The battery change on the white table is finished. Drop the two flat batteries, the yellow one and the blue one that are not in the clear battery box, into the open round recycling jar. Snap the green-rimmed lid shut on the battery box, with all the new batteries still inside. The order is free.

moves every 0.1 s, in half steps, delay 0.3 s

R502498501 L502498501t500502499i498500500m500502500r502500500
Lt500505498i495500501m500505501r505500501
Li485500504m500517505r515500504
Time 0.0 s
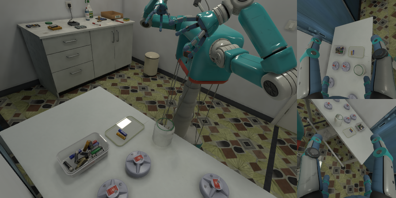C537 R519552506487564425408521533126t500427623i572500623m500572623r428500623e504568593 L536546400425566498494496600127t500573623i573500623m500427623r427500623e613556361

Li484500504m500517504r516500504
Li485500503m500517504r515500503
Li490500501m500518502r510500501
Li493500500m500518501r507500500
Li494500499m500518500r506500499
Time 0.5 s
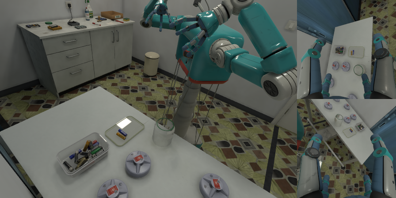C537 R519552506487564425408521533126t500427623i572500623m500572623r428500623e504569593 L536546400425566498494496600125t500577621i562500626m500439627r438500626e613556361

Li494500499m500517498r506500499
Li494500499m500517498r506500499
Li494500499m500517497r506500499
Li494500498m500516495r506500498
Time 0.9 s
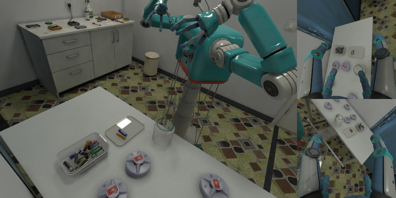C537 R519552506487564425408521533126t500427623i572500623m500572623r428500623e504569593 L536546400425566498494496600106t500578621i551500627m500459628r449500627e613556361

Lt500501499i495500498m500516494r505500498
Lt500502499i495500498m500516493r505500498
Li496500499m500515493r504500499
Lm500514491
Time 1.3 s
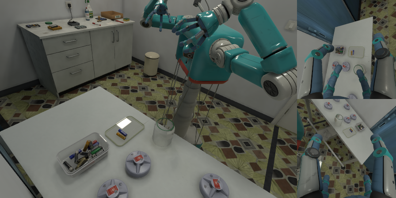C537 R519552506487564425408521533126t500427623i572500623m500572623r428500623e504569593 L536546400425566498494496600087t500578621i544500625m500478625r456500625e613556361

L503496500t500501500m500514491
Lm500513490
Lm500512490
Lm500511489
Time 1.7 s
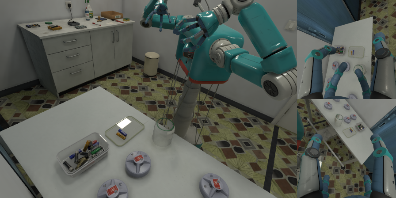C537 R519552506487564425408521533126t500427623i572500623m500572623r428500623e504569593 L536546400425566498494496600071t500580620i539500624m500495617r461500624e613556361

Lm500510488
Lm500508489
L500498500m500506491
L498500499503498500500m500503492
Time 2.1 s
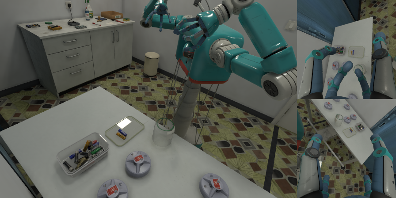C537 R519552506487564425408521533126t500427623i572500623m500572623r428500623e504569593 L536546400425566499494496600058t500581620i538500624m500510606r462500624e613556361

L495502496506494499500m500502494
L493504492508492499500m500501495
L489508491510490498500m500500495e493508497
L488512490513486497500m500500495e488512496
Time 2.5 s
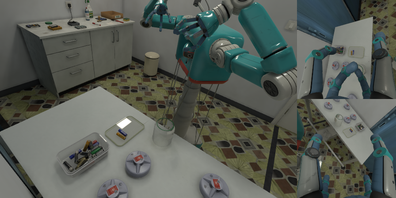C537 R519552506487564425408521533126t500427623i572500623m500572623r428500623e504569593 L536546400425566499494495600050t500581620i538500624m500518594r462500624e613556361

L484514487514484498500m500500495e490512497
L483518486515482497500m500500495e490512497
L480522487518480497500m500499495e490512497
L477524484521478496500m500499495e491510498
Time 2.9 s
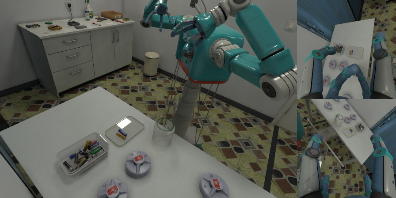C537 R519552506487564425408521533126t500427623i572500623m500572623r428500623e504569593 L533548398426567498486487598049t500581620i538500624m500518588r462500624e612557360

L474526484521476496500m500499496e488514496
L474532484522474495500e483516496
L473536486524472496500e478518498
L470538486524470496500e478516498
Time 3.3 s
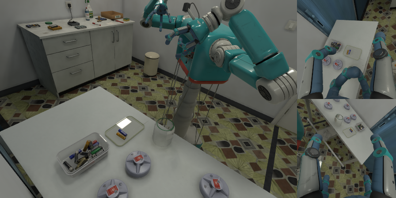C537 R519552506487564425408521533126t500427623i572500623m500572623r428500623e504568593 L528553395428569496471475592050t500581620i538500624m500518582r462500624e610559360

L467540486524468496500e477518497
L468544489525468494500e473516499
L468548492525466494500e476516498
L467552494522464495500e473514499
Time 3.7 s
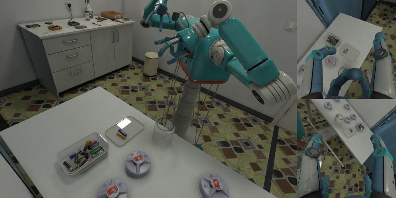C537 R519552506487565425408521533126t500427623i572500623m500572623r428500623e504569593 L522562392432573494452461578050t500581620i538500624m500517579r462500624e605563359

L467554494522464495500e470514499
L467552496522464495500e469518501
L469556501519464495500e465514502
L468556505517464495500
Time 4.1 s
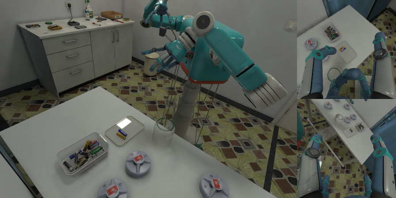C537 R519552506487565425408521533126t500427623i572500623m500572623r428500623e504569593 L514573390437577491432451555050t500581620i538500624m500517579r462500624e600566359

L469560506517464495500
L471558507515464497500e462510506
L474558510514464498500e464502507
L476556511510464500500e464500507
